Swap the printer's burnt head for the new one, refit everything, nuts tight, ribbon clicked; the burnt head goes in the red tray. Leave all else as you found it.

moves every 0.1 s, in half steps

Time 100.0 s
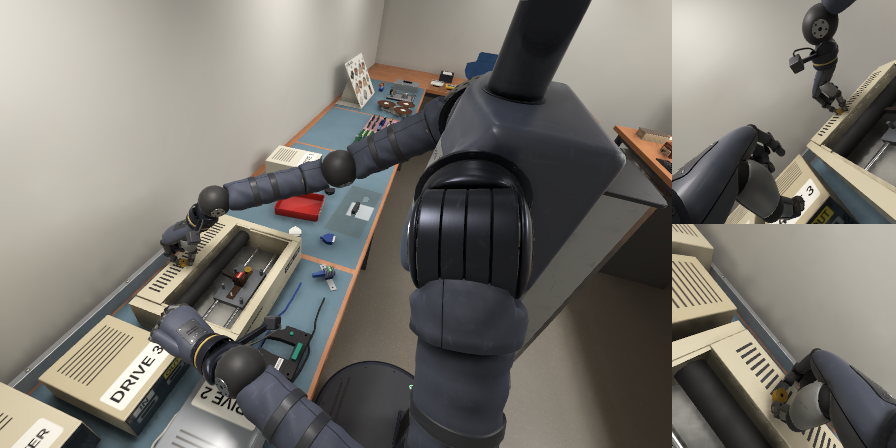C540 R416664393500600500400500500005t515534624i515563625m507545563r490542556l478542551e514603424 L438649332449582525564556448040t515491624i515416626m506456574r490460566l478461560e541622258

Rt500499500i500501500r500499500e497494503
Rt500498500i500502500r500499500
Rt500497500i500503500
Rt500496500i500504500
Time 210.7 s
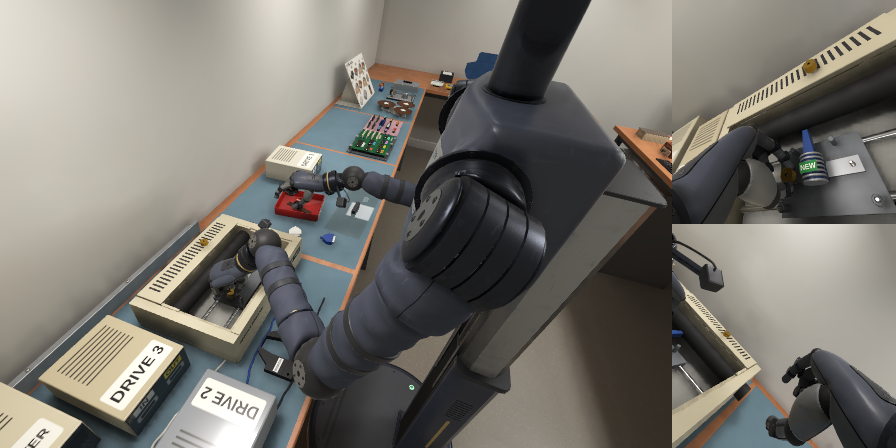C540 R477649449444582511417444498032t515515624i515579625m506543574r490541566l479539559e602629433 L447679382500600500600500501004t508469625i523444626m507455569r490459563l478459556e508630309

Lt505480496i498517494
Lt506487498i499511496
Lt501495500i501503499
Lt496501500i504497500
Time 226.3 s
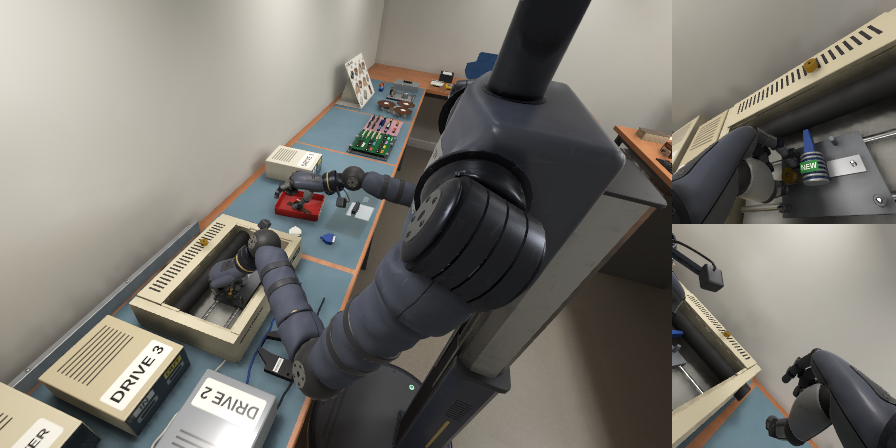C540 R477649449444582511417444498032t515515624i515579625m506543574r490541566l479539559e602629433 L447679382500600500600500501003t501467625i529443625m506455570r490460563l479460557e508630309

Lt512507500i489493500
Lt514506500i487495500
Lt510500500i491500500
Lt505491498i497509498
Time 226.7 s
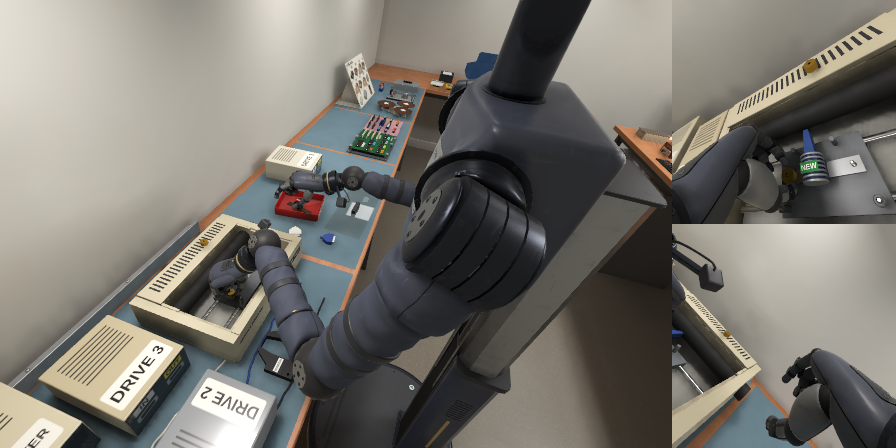C540 R477649449444582511417444498032t515515624i515579625m506543574r490541566l479539559e602629433 L447679382500600500600500501013t515474625i516436625m506455570r490460563l479460557e508630309

Lt502483496i502516496
Lt501481495i503517495
Lt497483496i502516495
Lt497483496i502516495
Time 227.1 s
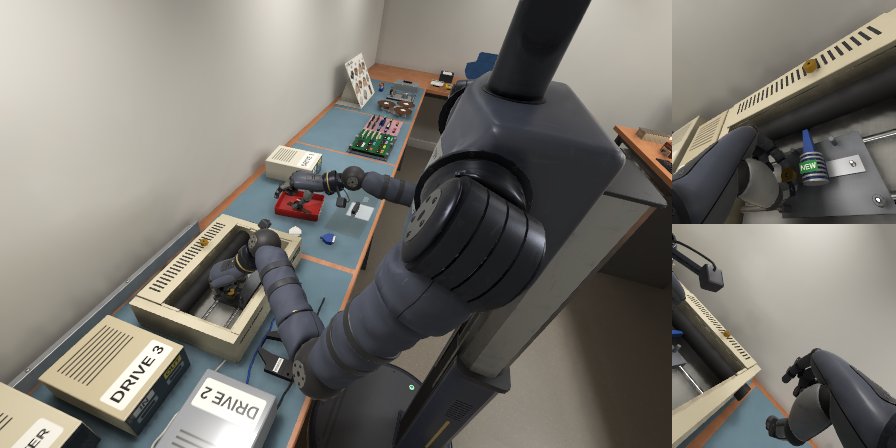C540 R477649449444582511417444498032t515515624i515579625m506543574r490541566l479539559e602629433 L447679382500600500600500500007t516470625i516440625m506455570r490460563l479460557e508630309

Lt497482495i503517494
Lt498481495i504517494
Lt499480495i504517494
Li503517494
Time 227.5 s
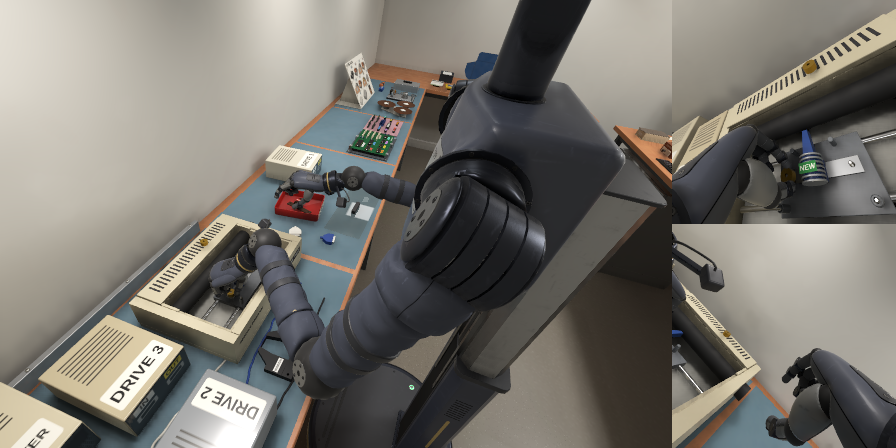C540 R477649449444582511417444498032t515514624i515579625m506543574r490541566l479539559e602629433 L447678383500600500600500500006t511469625i520442625m506455570r490460563l479460557e508630309

Lt501479496i501517494
hold
Li497515494
Lt495498499i504499500
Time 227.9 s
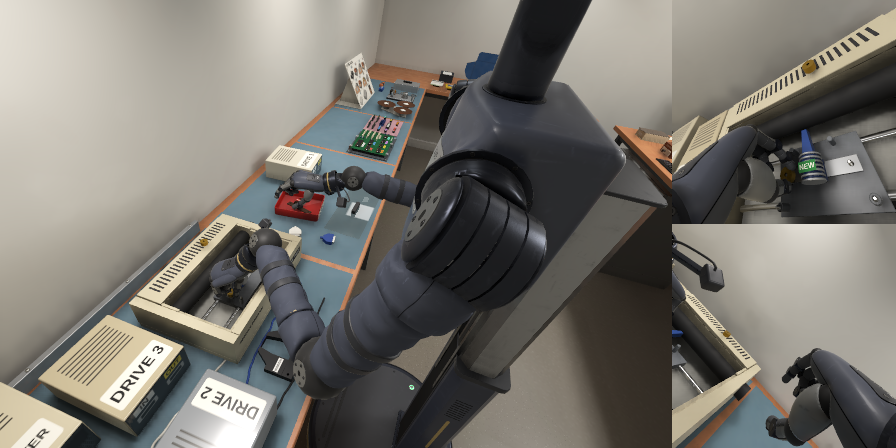C540 R477649449444582511417444498032t515515624i515579625m506543574r490541566l479539559e602629433 L448678383500600500600500500001t506467625i524446625m506455570r490460563l479460557e508630309

Lt494500499i506497500
Lt496501499i505495500
Lt502505500i498493501
Lt509507500i491492500
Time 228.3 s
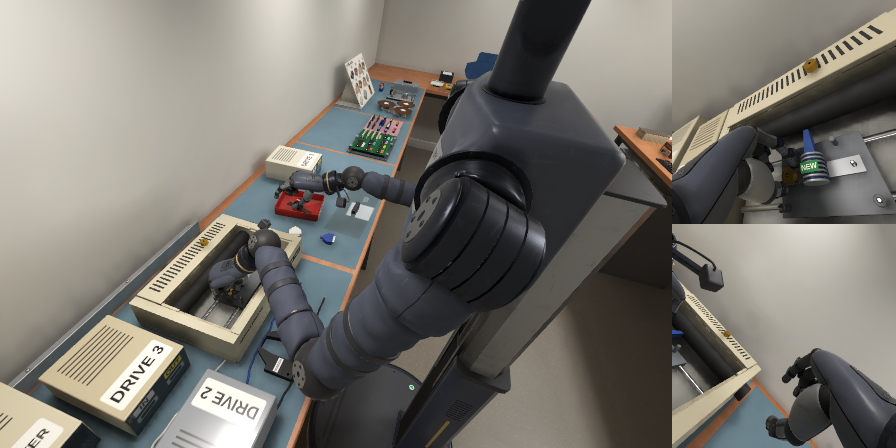C540 R477649448444582511417444498032t515514624i515579625m506543574r490541566l479539559e602629433 L447679382500600500600500501005t501468625i529441625m506455570r490460563l479460557e508630309

Lt514507500i487494500
Lt512503500i490498500
Lt507495499i495505499
Lt503486497i500514497
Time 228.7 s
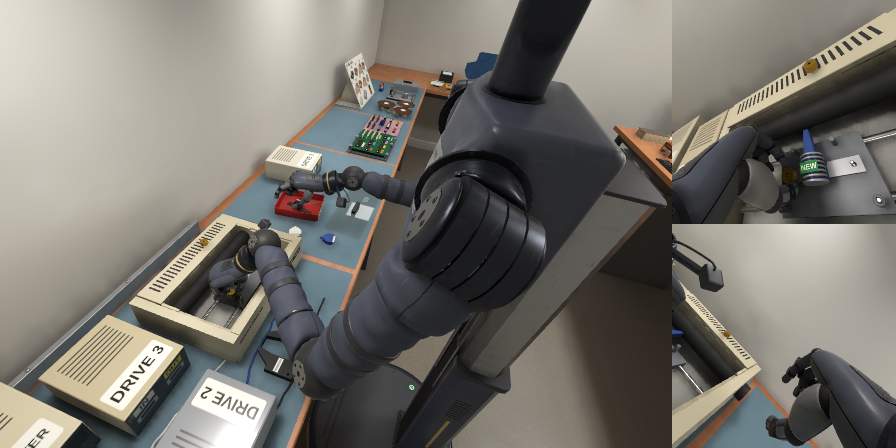C540 R477649449444582510417444498032t515515624i515579625m506543574r490541566l479539559e602629433 L447679382500600500600500501013t515474625i516436625m506455570r490460563l479460557e508630309

Lt501481496i502518495
Lt498483496i503517495
Lt497483496
Lt497483495
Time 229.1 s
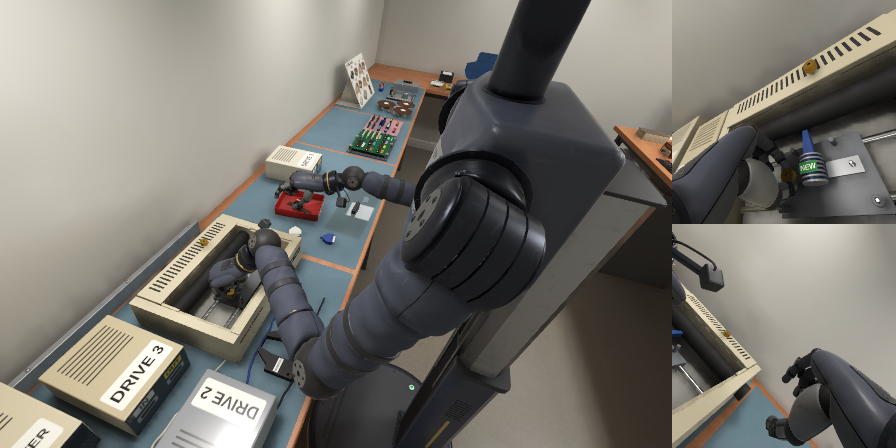C540 R477649449444582511417444498032t515515624i515579625m506543574r490541566l479539559e602629433 L447678383500600500600500500007t514470625i517441625m506455570r490460563l479460557e508630309

Lt498482495i503517494
Lt499481495
Lt500480496i503517494
Lt501480496
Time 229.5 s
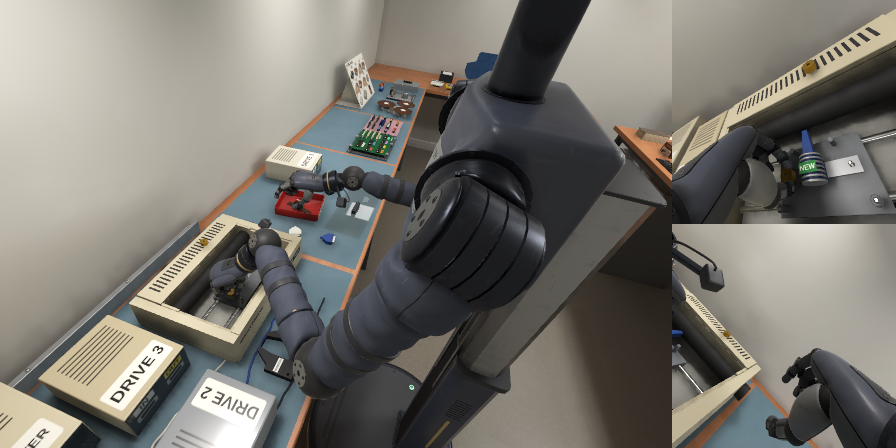C540 R477649449444582511417444498032t515515624i515579625m506543574r490541566l479539559e602629433 L447678383500600500600500500006t510469625i520443625m506455570r490460563l479460557e508630309

Lt502479496i500516494
Li498515494
Lt496497499i503500500
Lt494500500i504496501
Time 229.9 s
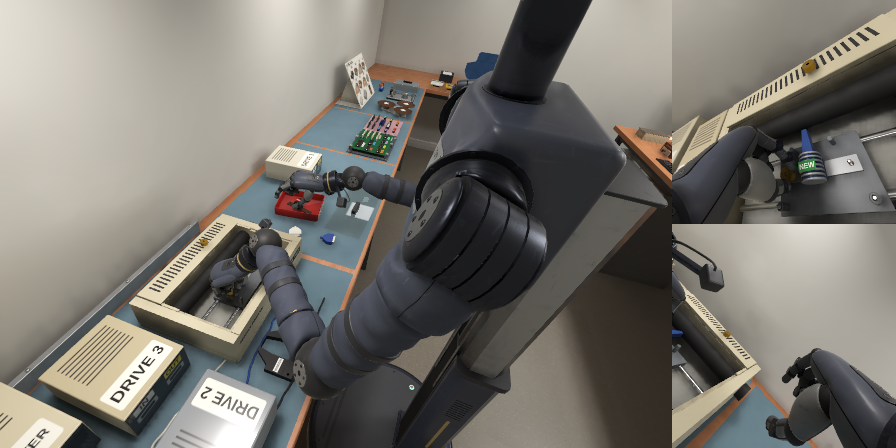C540 R477649449444582511417444498032t515514624i515579625m506543574r490541566l479539559e602629433 L448678383500600500600500500000t505466625i526448625m506455570r490460563l479460557e508630309

Lt495501500i504495501
Lt499503500i500494501
Lt507506500i494493500
Lt513507500i488493500
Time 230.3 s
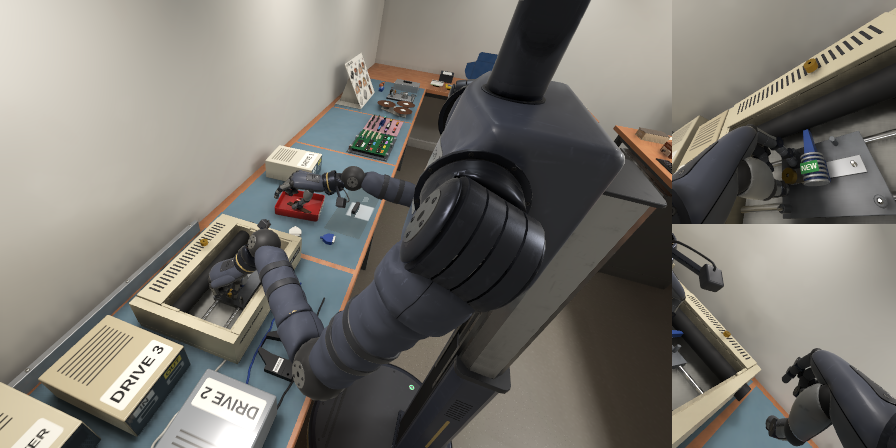C540 R477649448444582511417444498032t515515624i515579625m506543574r490541566l479539559e602629433 L447679382500600500600500501006t502469625i527440626m506455570r490460563l479460557e508630309

Lt514506500i488495500
Lt509499499i493502499
Lt504489497i498511497
Lt502482496i502518496
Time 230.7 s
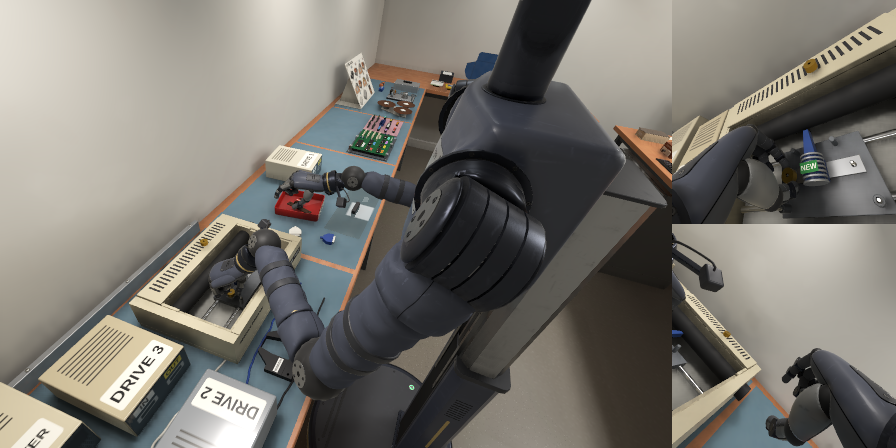C540 R477649449444582511417444498032t515515624i515579625m506543574r490541566l479539559e602629433 L447679382500600500600500501009t515471625i516439625m506455570r490460563l479460557e508630309

Lt498482495i503517495
Lt497483496
Lt497483495i503516494
Lt498482495i502517493
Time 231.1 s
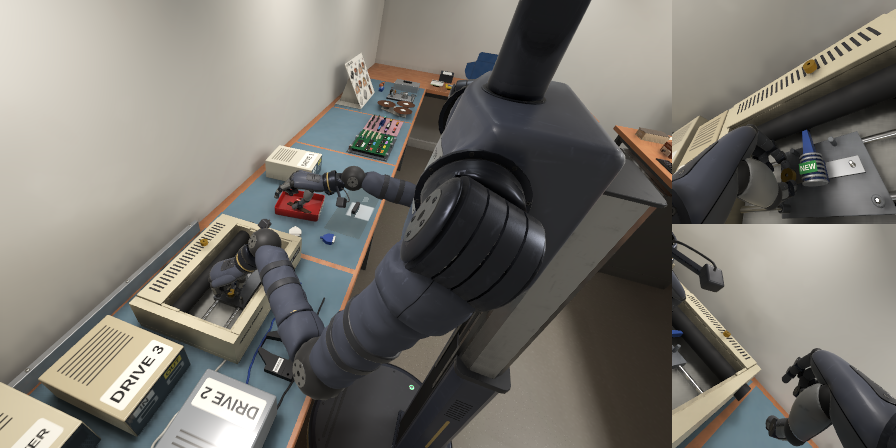C540 R477649449444582511417444498032t515514624i515579625m506543574r490541566l479539559e602629433 L447679383500600500600500500007t513470625i517441626m506455570r490460563l479460557e508630309

Lt499481495i503517493
hold
Lt499480496i502516495
Lt501480496i500516495
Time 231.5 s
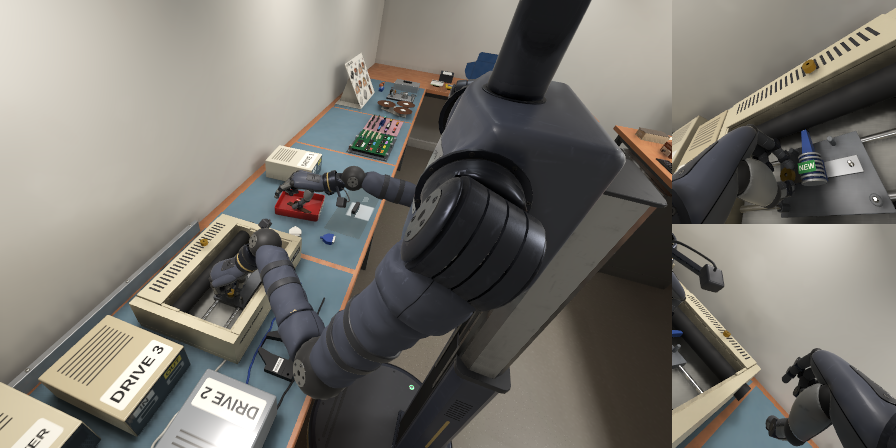C540 R477649449444582511417444498032t515515624i515579625m506543574r490541566l479539559e602629433 L447679383500600500600500500004t510468625i522444625m506455570r490460563l479460557e508630309

hold
Lt495496499i503501500
Lt494499499i503496500
Lt493500500i504495501
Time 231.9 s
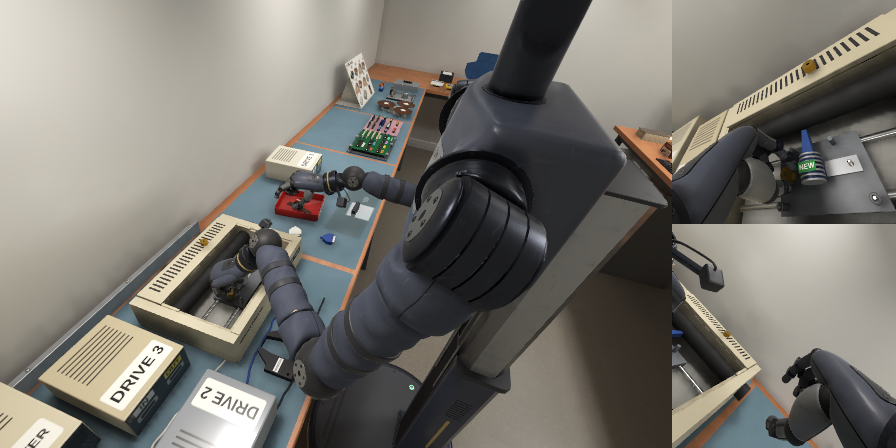C540 R477649449444582511417444498032t515515624i515579625m506543574r490541566l479539559e602629433 L448679383500600500600500500001t504467625i527446625m506455570r490460563l479460557e508630309

Lt497501500i502495501
Lt504505500i497493500
Lt511507500i490493500
Lt514506500i487494500
